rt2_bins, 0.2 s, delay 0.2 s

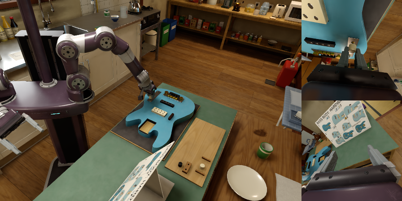R 378 43 1089, 48 72 -49, 64 -68 -37, 94. L -65 581 947, -39 34 -85, -66 -75 0, 22. Base. Camera 921 383 1684, -77 16 -61, 15 99 6

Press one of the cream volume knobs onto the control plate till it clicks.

0 128 128 128 128 128 128 0 128 128 125 128 128 128 255 128 128 128
